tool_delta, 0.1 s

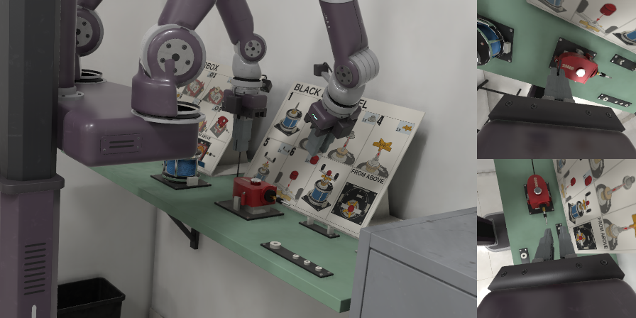R 187 320 1461, -17 79 58, 82 -22 53, 16. L 36 373 1644, -1 100 0, 73 1 -69, 2. Base. Camera 511, 2 24 97, 100 -8 0

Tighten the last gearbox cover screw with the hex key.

R500500500 L500499501499500543498 B500500500
